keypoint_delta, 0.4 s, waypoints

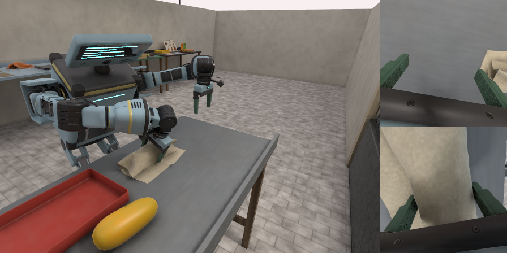R -152 494 791, -35 90 24, -75 -43 51, 86. L 73 363 1015, 1 100 0, -57 0 -82, 110. Base. Camera 541, 1 42 91, 100 -3 0

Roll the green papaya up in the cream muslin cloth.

R512511492476504516469458522 L500500500 B500500500
